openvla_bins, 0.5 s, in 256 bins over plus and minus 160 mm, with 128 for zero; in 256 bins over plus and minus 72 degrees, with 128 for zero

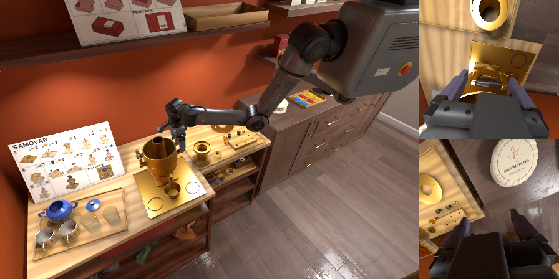R 426 -295 1353, -3 74 67, 96 -17 22, 94. L -157 18 1079, -3 75 67, 49 59 -64, 92. Base. Camera 1732, 3 -74 -67

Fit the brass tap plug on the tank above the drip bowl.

128 128 128 128 128 128 255 131 102 106 127 127 126 251 128 128 128
